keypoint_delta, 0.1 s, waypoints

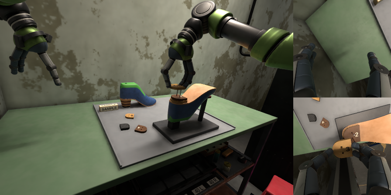R 118 108 494, 1 100 0, 92 -1 38, 46, tips 0 -31 145, 12 31 147, -12 33 147. L -365 114 469, -15 97 20, 98 18 -13, 126, tips 0 75 145, 12 -74 147, -12 -74 147. Base. Camera 342, 3 33 94, 100 -9 0

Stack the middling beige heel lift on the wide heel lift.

R522504530514500506487499495t500507499i500496499m500491499 L499500500 B499499500
